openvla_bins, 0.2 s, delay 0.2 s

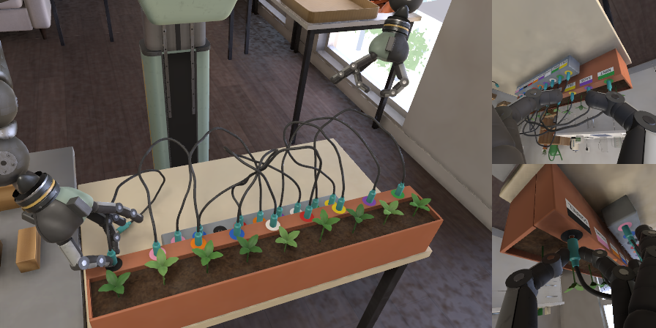R -239 155 676, 47 69 55, 22 -69 69, 7, tips 0 -13 144, 23 78 145, 0 12 146, -23 78 145. L 316 -171 961, -26 94 21, 92 31 -26, 24, tips 0 22 129, 23 -102 129, 0 -20 130, -23 -103 129. Base. Camera 711, 7 -76 -64

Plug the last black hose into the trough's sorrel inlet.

128 128 128 128 128 128 0 128 128 128 128 128 128 128 128 128 128 128 128 128 128 128 128 128 128 49 128 128 128 128 128 128 128 128 128 128 128 128 128 128 128
